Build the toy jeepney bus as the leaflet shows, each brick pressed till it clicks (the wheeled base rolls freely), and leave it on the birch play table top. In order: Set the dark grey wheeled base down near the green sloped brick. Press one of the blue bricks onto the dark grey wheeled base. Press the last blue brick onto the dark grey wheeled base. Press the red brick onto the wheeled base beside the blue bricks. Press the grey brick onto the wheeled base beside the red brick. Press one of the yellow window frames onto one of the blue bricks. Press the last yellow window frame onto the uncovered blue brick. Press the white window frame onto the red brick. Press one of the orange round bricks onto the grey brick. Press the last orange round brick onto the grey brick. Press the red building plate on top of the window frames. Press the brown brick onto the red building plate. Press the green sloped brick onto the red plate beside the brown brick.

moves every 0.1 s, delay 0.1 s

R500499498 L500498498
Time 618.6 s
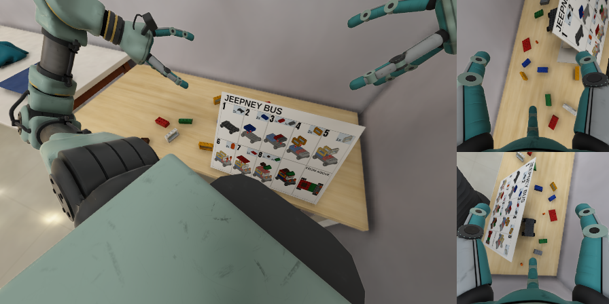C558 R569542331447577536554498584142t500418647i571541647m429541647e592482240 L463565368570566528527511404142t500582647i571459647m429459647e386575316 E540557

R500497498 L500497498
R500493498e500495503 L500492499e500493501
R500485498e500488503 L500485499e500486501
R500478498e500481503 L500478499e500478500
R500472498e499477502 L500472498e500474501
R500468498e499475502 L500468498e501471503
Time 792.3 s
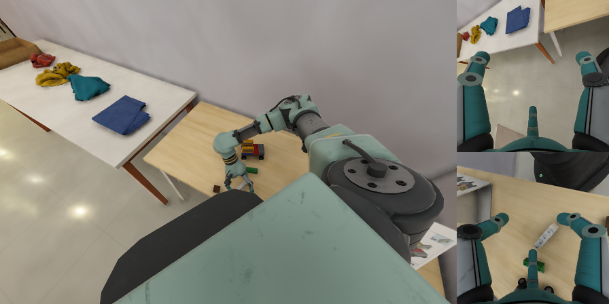C555 R518672322537585462441553561089t500447647i545526646m454526646e557586348 L359566239495566575599511496142t500582647i571459647m429459647e385576150 E468555

R507524505
R504520502
R501513501
R501507500e500508496
hold
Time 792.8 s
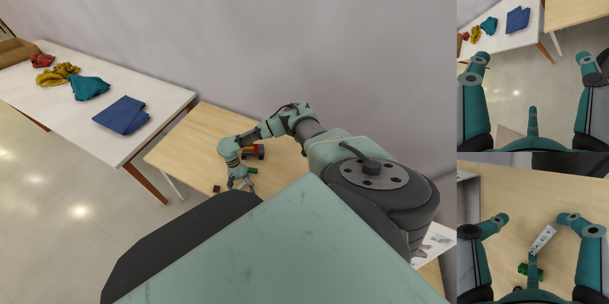C555 R520681324537585462441553561089t500447647i545526646m454526646e556591345 L359566239495566575599511496142t500582647i571459647m429459647e385576150 E468555

hold
hold
Rt500504500i496498500m504498500
Rt500512500i489494500m511494500
Rt500512500
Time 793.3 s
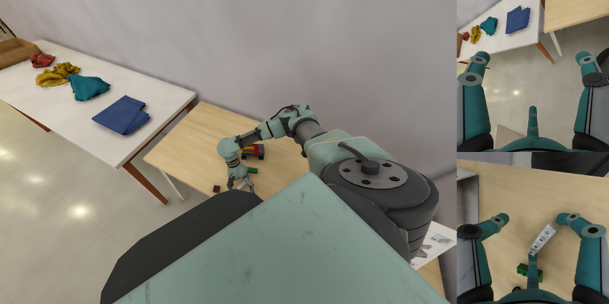C555 R520681324537585462441553561081t500452647i542524646m458524646e557592345 L359566239495566575599511496142t500582647i571459647m429459647e385576150 E468555

Rt500507500i494497500m506497500
Rt500505499i491495499m509495499
Rt500514496i479489494m521489494
Rt500524492i467482487m533482487
Rt500522492i465483485m535483485
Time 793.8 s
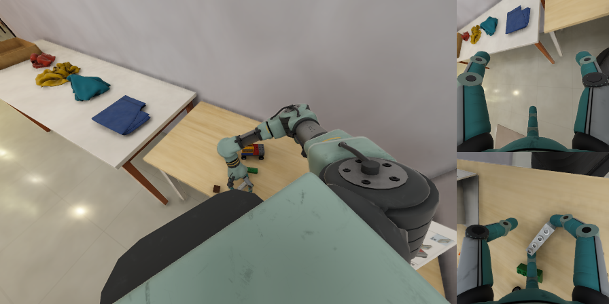C555 R520681324537585462441553561055t500472643i537514646m463514646e557592345 L359566239495566575599511496142t500582647i571459647m429459647e385576150 E468555

Rt500491503i497502501m503502501
R501496500i497508502m503508502
R501493500t500483506i496510502m504510502
R501486500i494506501m506506501
R501481499i492505500m508505500
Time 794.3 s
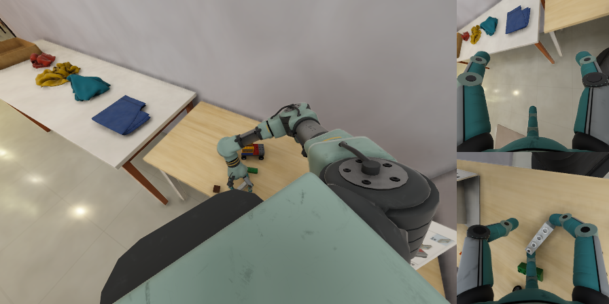C555 R520679324537585462441553561065t500463646i538519647m462519647e557590345 L359566239495566575599511496142t500582647i571459647m429459647e385576150 E468555

R501476499i491504499m510504499
R501476499i490502498
R502483500i489500498m511500498
Ri488498498m512498498
Ri487497498m513496498
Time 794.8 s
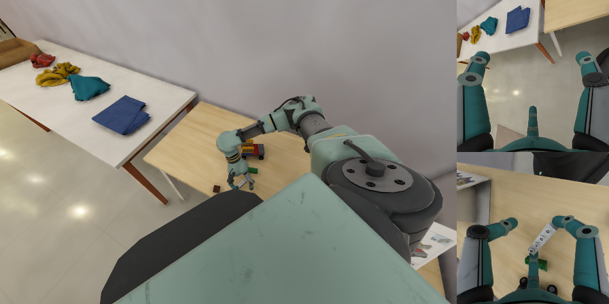C555 R520671324537585462441553561067t500463646i538523648m463524648e559585347 L359566239495566575599511496142t500582647i571459647m429459647e385576150 E468555

R501498500i486497497m514496497
Ri485496497m514495497
Ri484495497m515495497
Rm516495496
Ri483495496m517495496
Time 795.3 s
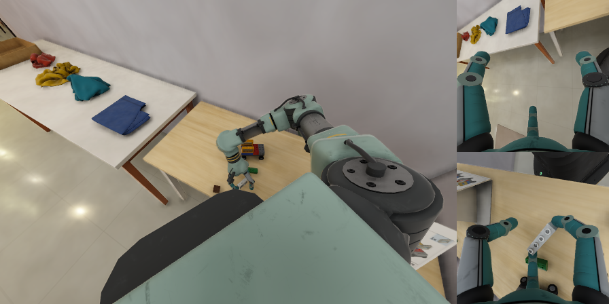C555 R520671324537585462441553561066t500463646i537521647m463521647e559585348 L359566239495566575599511496142t500582647i571459647m429459647e385576150 E468555

Ri482495496m518495496
Ri481495496m519495496
Ri480495495
R504497501500499500500m520496495
R513490507500496500500i479495495m521496495
